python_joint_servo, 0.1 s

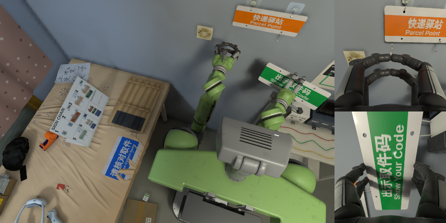R joints -20 -19 78 102 104 113 -25, 531 -201 560, 89 -34 -30, -28 11 -96, 104, tips 18 -61 148, 18 59 147, -18 59 147, -18 -60 147. L joints -12 -12 86 84 16 -85 118, 612 122 651, 100 -7 -6, -7 -100 1, 0, tips 18 7 130, 18 -6 130, -18 -5 130, -18 6 130. Torso joints 737. Base. Camera -121 125 1416, 38 20 -90, 32 -94 -7
right.servo_j([-0.350, -0.336, 1.362, 1.789, 1.816, 1.978, -0.434])
right.gripper.move(0.104)
right.move_thumb(0.018, -0.061, 0.148)
right.move_index(0.018, 0.059, 0.147)
right.move_middle(-0.018, 0.059, 0.147)
right.move_ring(-0.018, -0.060, 0.147)
left.servo_j([-0.207, -0.202, 1.496, 1.465, 0.282, -1.481, 2.063])
left.gripper.move(0.000)
left.move_thumb(0.018, 0.007, 0.130)
left.move_index(0.018, -0.006, 0.130)
left.move_middle(-0.018, -0.005, 0.130)
left.move_ring(-0.018, 0.006, 0.130)
torso.move(0.737)
base.move(0.000, 0.000, 0.000)

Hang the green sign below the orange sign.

right.servo_j([-0.349, -0.333, 1.366, 1.785, 1.816, 1.981, -0.437])
right.gripper.move(0.089)
right.move_thumb(0.018, -0.041, 0.149)
right.move_index(0.018, 0.022, 0.146)
right.move_middle(-0.018, 0.020, 0.146)
right.move_ring(-0.018, -0.018, 0.146)
left.servo_j([-0.241, -0.128, 1.510, 1.414, 0.301, -1.623, 2.131])
left.move_thumb(0.018, 0.004, 0.129)
left.move_index(0.018, 0.001, 0.126)
left.move_middle(-0.018, 0.001, 0.126)
left.move_ring(-0.018, -0.001, 0.126)
torso.move(0.736)
